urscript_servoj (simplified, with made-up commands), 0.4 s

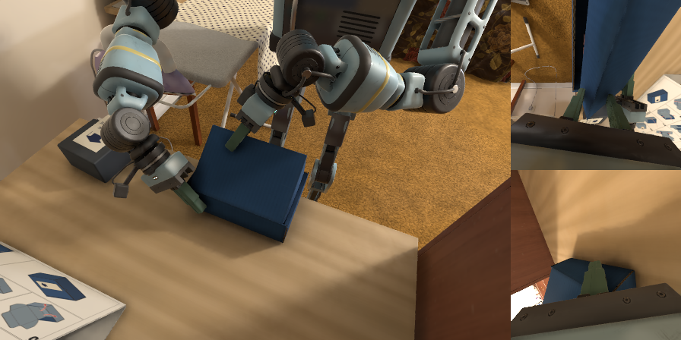R joints 69 28 -81 50 123 -51 1, 575 -153 47, 13 70 -70, -4 -70 -71, 0. L joints 52 1 -56 90 37 -81 145, 447 -115 143, 23 -45 -86, 96 -6 29, 39. Torso joints 508. Base. Camera 838 43 565, -60 -17 -78, -33 94 4
right: servoj([1.2024, 0.4953, -1.4173, 0.8787, 2.1403, -0.8900, 0.0254])
right: rq_move(255)
left: servoj([0.9055, 0.0165, -0.9769, 1.5667, 0.6491, -1.4091, 2.5356])
left: rq_move(164)
set_torso([0.508])
set_base([0.000, 0.000, 0.0000])

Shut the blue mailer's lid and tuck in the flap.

right: servoj([1.2031, 0.4944, -1.4171, 0.8766, 2.1407, -0.8911, 0.0246])
left: servoj([0.8178, 0.0712, -1.0575, 1.6606, 0.4314, -1.2672, 2.5561])
left: rq_move(167)
set_base([0.000, 0.000, -0.0003])
